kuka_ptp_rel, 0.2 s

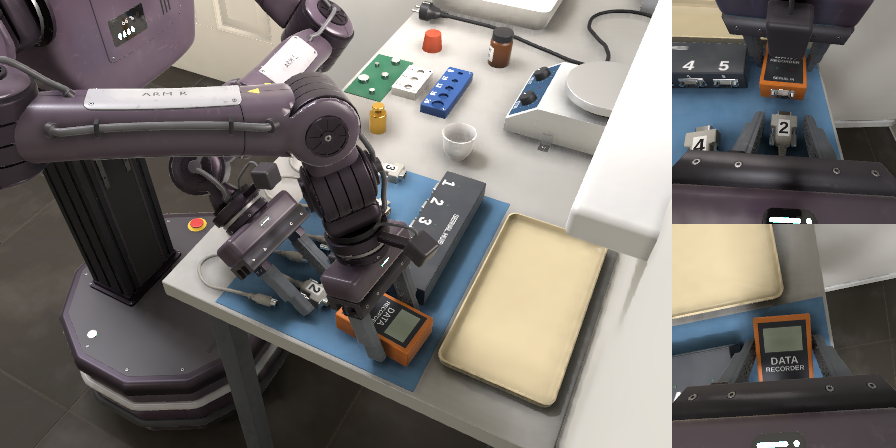R joints 102 34 -107 81 -69 -5 -38, 638 -205 779, 34 -4 -94, -11 -99 0, 68. L joints 61 -9 -78 80 -50 -82 -56, 530 -198 778, 80 -8 -59, -11 -99 0, 47. Torso joints 542. Camera 811 -613 1404, -36 60 -71, 87 48 -3

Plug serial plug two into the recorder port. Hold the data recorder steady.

R: PTP_REL {A1 0.06, A2 -0.03, A3 0.05, A4 -0.15, A5 -0.10, A6 0.17, A7 -0.09}
R: GRIP(28.0)
L: PTP_REL {A1 -0.01, A2 -0.06, A3 0.03, A4 -0.13, A5 -0.02, A6 0.01, A7 -0.04}
L: GRIP(6.9)
